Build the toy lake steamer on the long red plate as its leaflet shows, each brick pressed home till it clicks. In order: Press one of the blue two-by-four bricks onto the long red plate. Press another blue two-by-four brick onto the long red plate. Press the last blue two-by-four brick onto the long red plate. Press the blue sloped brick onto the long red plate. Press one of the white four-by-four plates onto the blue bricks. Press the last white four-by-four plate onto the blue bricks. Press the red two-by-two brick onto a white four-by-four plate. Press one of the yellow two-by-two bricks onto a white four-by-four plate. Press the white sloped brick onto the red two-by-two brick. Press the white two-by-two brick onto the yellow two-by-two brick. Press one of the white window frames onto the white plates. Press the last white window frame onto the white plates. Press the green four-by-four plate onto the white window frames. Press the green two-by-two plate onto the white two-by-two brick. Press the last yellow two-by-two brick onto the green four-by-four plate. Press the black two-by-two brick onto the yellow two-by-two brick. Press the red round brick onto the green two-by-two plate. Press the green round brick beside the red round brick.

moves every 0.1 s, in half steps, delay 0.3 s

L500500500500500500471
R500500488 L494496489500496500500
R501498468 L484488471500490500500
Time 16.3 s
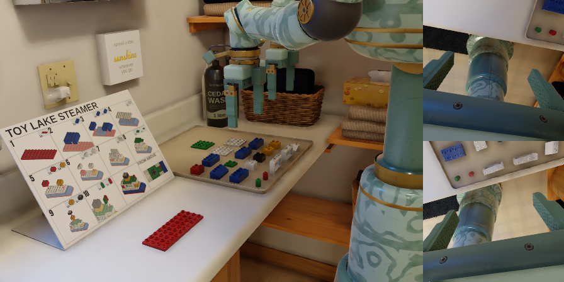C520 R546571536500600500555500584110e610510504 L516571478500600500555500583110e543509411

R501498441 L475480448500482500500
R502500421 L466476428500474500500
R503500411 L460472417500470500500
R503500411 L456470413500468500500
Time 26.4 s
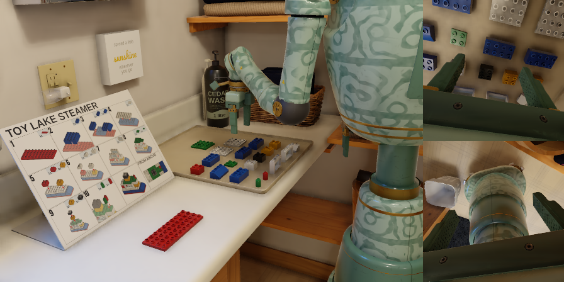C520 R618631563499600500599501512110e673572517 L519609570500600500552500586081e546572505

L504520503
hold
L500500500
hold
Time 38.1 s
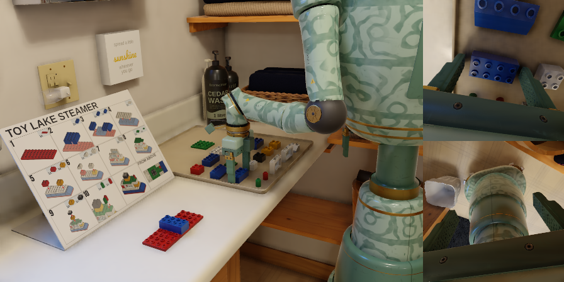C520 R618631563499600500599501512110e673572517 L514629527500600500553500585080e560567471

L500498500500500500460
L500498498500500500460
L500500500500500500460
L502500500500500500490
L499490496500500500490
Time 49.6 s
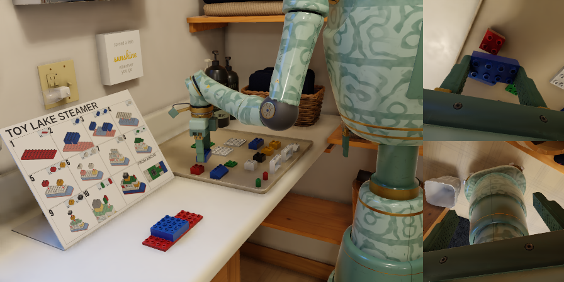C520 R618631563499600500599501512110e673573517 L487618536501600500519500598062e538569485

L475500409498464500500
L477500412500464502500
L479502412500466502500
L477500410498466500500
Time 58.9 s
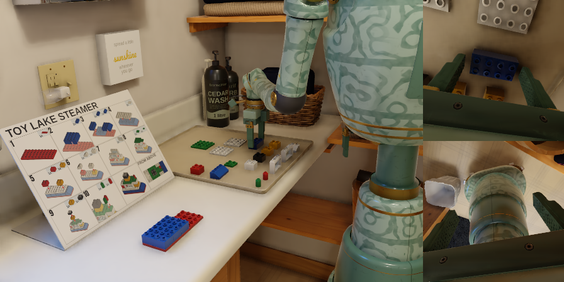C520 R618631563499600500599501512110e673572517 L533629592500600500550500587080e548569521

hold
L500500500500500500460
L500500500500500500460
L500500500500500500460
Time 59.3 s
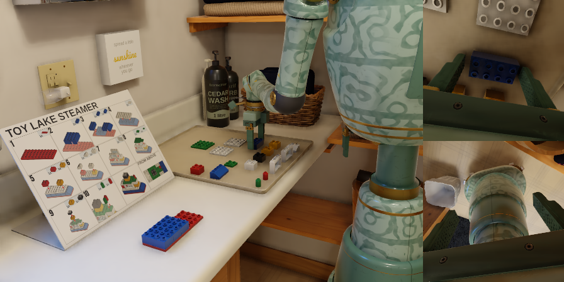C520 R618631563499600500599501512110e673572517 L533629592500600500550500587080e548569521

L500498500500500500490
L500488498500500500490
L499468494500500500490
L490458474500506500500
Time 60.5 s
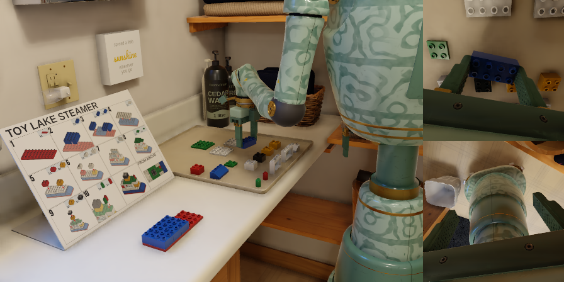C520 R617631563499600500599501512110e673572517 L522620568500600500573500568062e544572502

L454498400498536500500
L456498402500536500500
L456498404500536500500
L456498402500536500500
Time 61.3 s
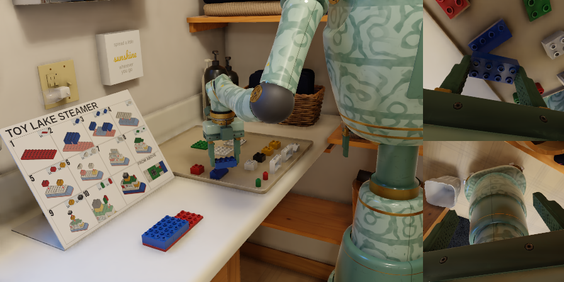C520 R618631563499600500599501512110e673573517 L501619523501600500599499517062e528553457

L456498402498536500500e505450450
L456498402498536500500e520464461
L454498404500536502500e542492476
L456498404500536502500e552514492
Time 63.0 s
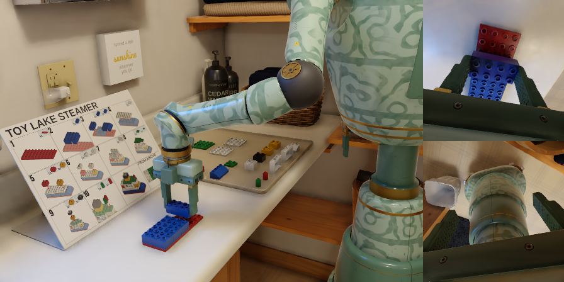C520 R618631563499600500599501512110e673572517 L475622468500600500587500450062e539543442

L498516498
L500510500
L500506500
hold
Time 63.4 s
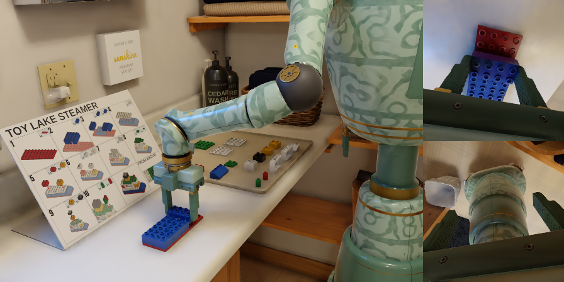C520 R618631563499600500599501512110e673572517 L475627467500600500587500450062e538545444

L500504500
L500508500
L500514500
L500518500
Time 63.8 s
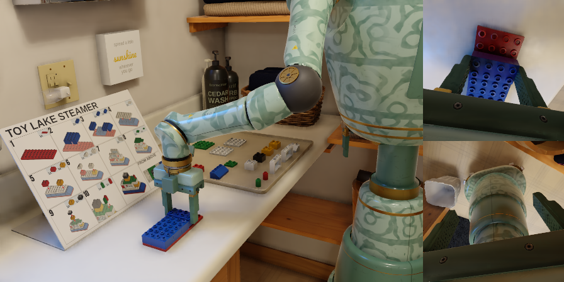C520 R618631563499600500599501512110e673572517 L475628467500600500587500450062e538546444

L500522500
L500524500
L500522500
hold
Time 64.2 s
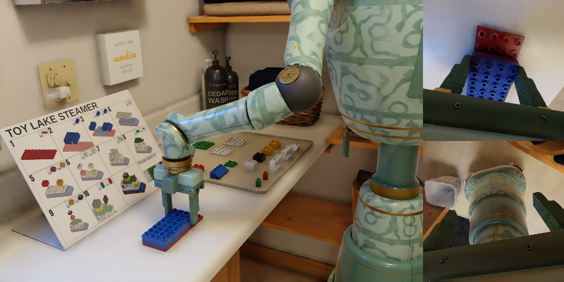C520 R618631563499600500599501512110e673572517 L475629467500600499587500450062e538546445

hold
L500512500
L500504500
L500502500
hold
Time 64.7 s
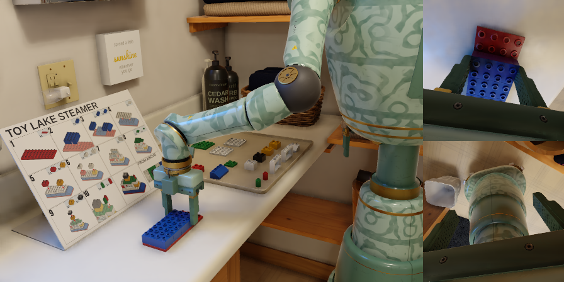C520 R618631563499600500599501512110e673572517 L475629467500600499587500450062e538546445

hold
L502502500500500500518
hold
hold
hold
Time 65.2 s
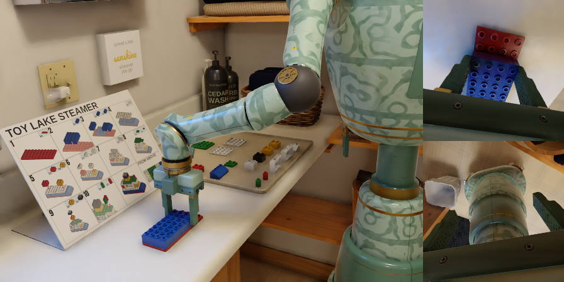C520 R618631563499600500599501512110e673572517 L475629467500600500587500450062e538546445

L500488502
L501466504e506490489
L506458515500508500500e506488487
L511466532500522500500
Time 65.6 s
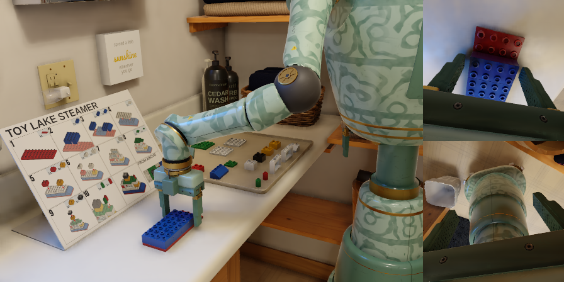C520 R618631563499600500599501512110e673572517 L475629467500600499587500450080e538546445

L516476545500532500500
L519484551500536498500
L520490556502538498500
L520492556502538500500
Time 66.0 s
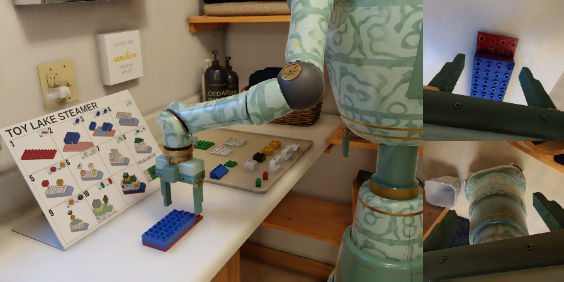C520 R618631563499600500599501512110e673573517 L477621472500600499581500441080e539543442

L520494554500538500500e491506509
L520494554500538500500e488508510
L520496556500538500500e484508512
L518496555500538500500e482506512
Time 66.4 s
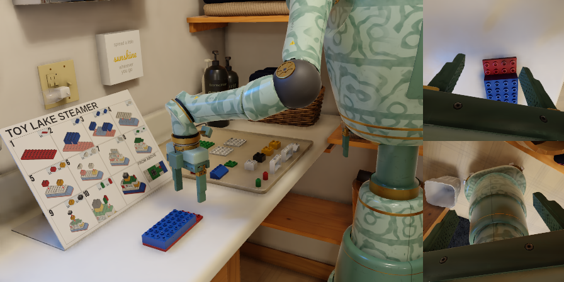C520 R617631563499600500599501512110e673573517 L481619483500600500564500423080e537543442

L518496555500536498500e480506513
L520496556502536498500
L520496556502538500500
L520494554500538500500
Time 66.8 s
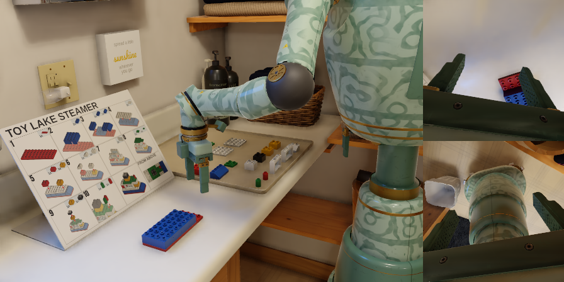C520 R618631563499600500599501512110e673573517 L485618496500600499536499407080e533545445

L520494554500538500500
L520496556500538500500e474510524
L518496555500536498500e476512527
L520496556500536498500
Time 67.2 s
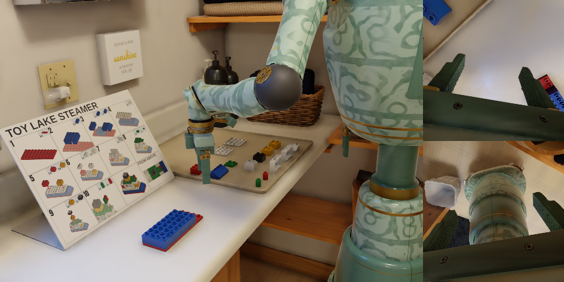C520 R618631563499600500599501512110e673573517 L489617506500600500511500401080e529546448

L520496554500538500500
L520496554502538500500
L518496553502536500500
L517498549500532500500e479510533
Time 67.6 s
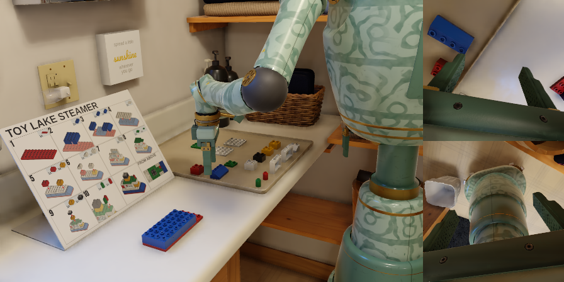C520 R618631563499600500599501512110e673573517 L494617520500600499480499402080e521548456

L514502541500524498500e485512530
L513510532500514498500e492514525
L509510522
hold
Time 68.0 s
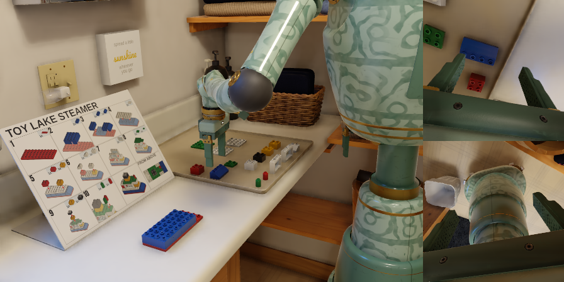C520 R618631563499600500599501512110e673572517 L498616531500600500455500411080e516550463

hold
hold
hold
L500522500
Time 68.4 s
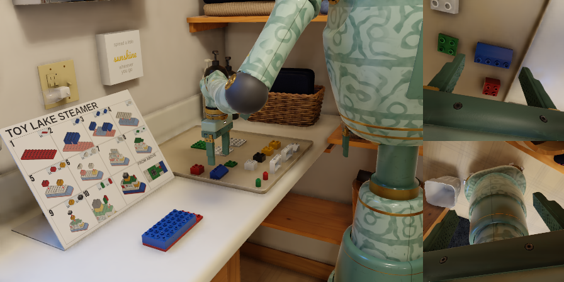C520 R618631563499600500599501512110e673573517 L500618534500600500452500412080e515551465

L500542500500498500500
L500544500
L500538500
L502528500
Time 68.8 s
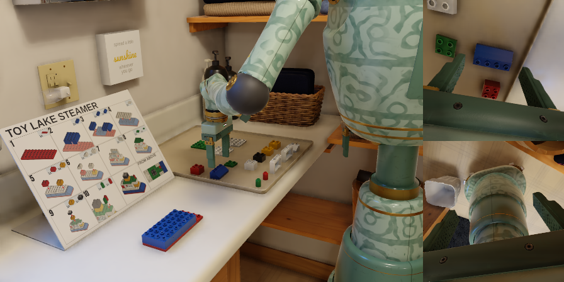C520 R618631563499600500599501512110e673573517 L500623534501600499452500412080e517553466

L502516500e514510504
L500508500e510506501
hold
hold
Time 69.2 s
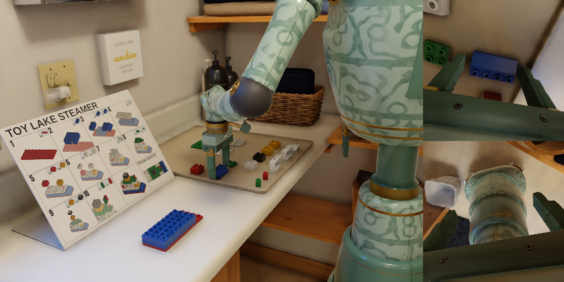C520 R617631563499600500599501512110e673573517 L500629534501600499452500412080e518554468

hold
L500498500500500500460
L500498500500500500460
L500500500500500500460
L500500498500500500490
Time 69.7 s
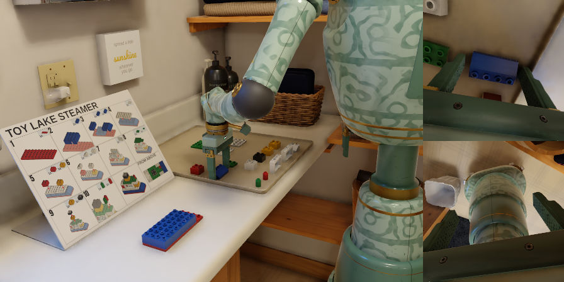C520 R618631563499600500599501512110e673573517 L500629534500600500452500412075e519555468

L499490496500500500490
L498470488500500500490
L494466475500492500500
L487476464500478500500
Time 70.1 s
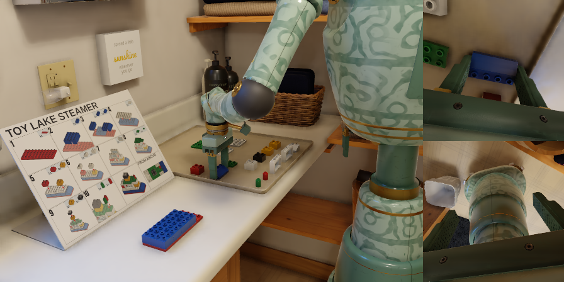C520 R618631563499600500599501512110e673573517 L499629534501600500452500412063e519555467

L484486457500468500500e519490466
L485490453500462500500e525492467
L485492451500462500500e525492467
L485494451500462500500e524492471
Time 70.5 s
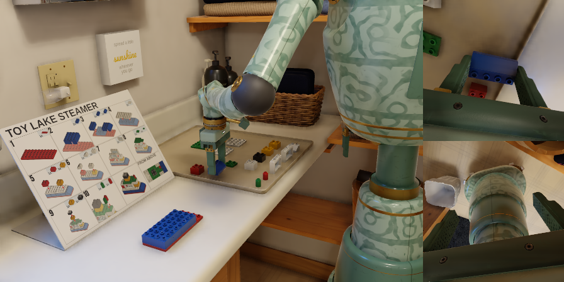C520 R618631563499600500599501512110e673573517 L497623527500600500465500406063e520551461

L485498451498462500500
L483498451498462500500
L483496451500462500500
L485496451500462502500
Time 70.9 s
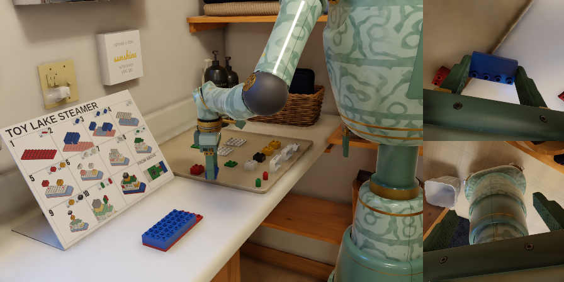C520 R618631563499600500599501512110e673573517 L494622517501600500494500400063e525549454

L485496451500462502500e527496482
L485496451500462500500e527496484
L485496453500462500500e522494485
L485498451498462500500e518492487
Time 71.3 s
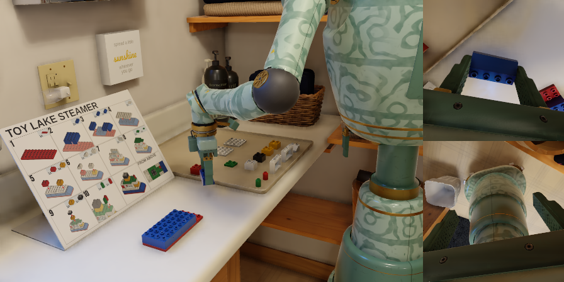C520 R618631563499600500599501512110e673573517 L490621506500600500523500403063e531547449

L485498451498462500500e518494487
L485496451500462500500e518494487
L485496451500462500500e516494488
L483496451500462500500e514494490
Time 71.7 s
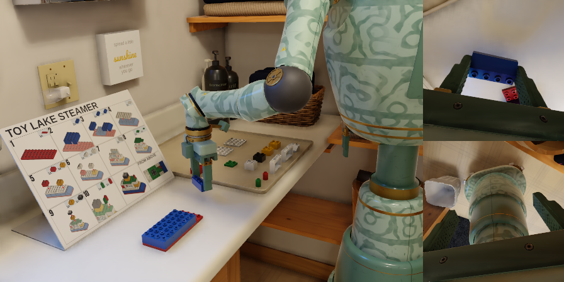C520 R618631563499600500599501512110e673572517 L486620496500600500550500413063e535546446

L483498453500462500500e513496492
L485500453498464500500
L486500456498466500500
L488500460500468502500
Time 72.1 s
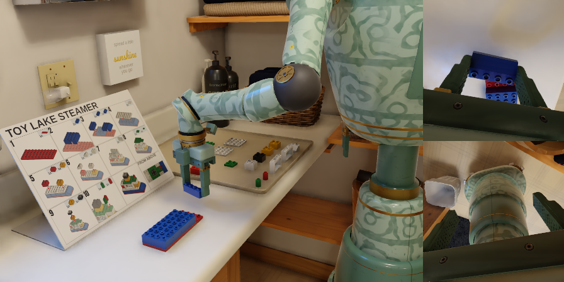C520 R618631563499600500599501512110e673573517 L483620485500600501573500431063e538545443

L491506468500478502500
L493516477
L496516487500498500500
L499508496
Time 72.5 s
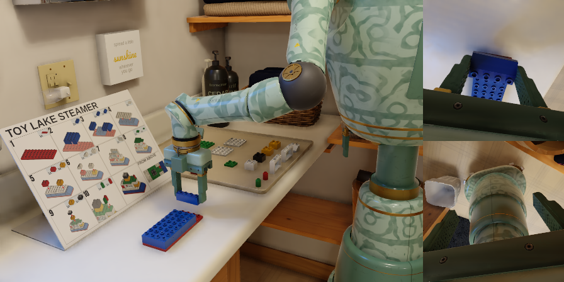C520 R618631563499600500599501512110e673573517 L480620476500600500586500449063e540544442

hold
hold
L500512500
L500522500498500500500
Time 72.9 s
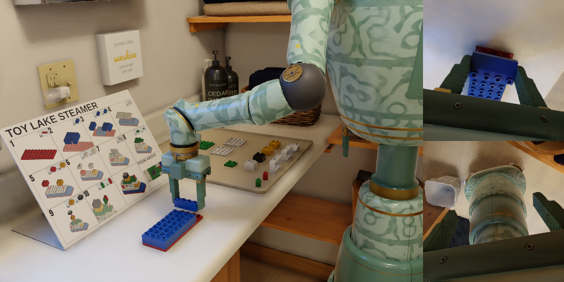C520 R617631563499600500599501512110e673573517 L479623475500600500587500450063e540545443

L498522498
L498516498
L498510498
L500506498
